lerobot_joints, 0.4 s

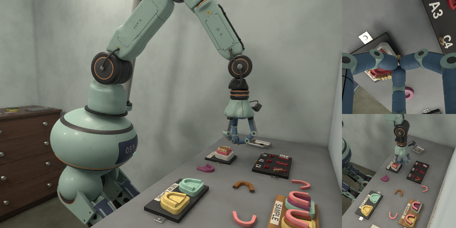R joints -1 25 111 1 31 72, 439 9 791, 4 1 -100, 31 -95 0, 4, tips 0 -10 133, 9 5 133, -8 5 132. Torso joints 186. Base. Camera 464 -772 1008, -32 93 -16, 95 33 2
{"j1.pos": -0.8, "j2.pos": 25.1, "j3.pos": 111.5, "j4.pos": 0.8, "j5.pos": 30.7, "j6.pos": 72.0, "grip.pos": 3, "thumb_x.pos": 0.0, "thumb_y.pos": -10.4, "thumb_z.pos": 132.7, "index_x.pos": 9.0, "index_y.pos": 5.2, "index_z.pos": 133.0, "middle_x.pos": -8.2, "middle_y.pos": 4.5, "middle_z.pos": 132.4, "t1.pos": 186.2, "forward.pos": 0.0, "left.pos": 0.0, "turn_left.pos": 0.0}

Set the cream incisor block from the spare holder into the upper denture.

{"j1.pos": -0.4, "j2.pos": 20.5, "j3.pos": 122.3, "j4.pos": 2.3, "j5.pos": 26.6, "j6.pos": 62.5, "grip.pos": 0, "thumb_x.pos": 0.0, "thumb_y.pos": -7.4, "thumb_z.pos": 130.7, "index_x.pos": 5.0, "index_y.pos": 1.1, "index_z.pos": 130.0, "middle_x.pos": -6.5, "middle_y.pos": 3.7, "middle_z.pos": 131.4, "t1.pos": 186.2, "forward.pos": 0.0, "left.pos": 0.0, "turn_left.pos": 0.0}
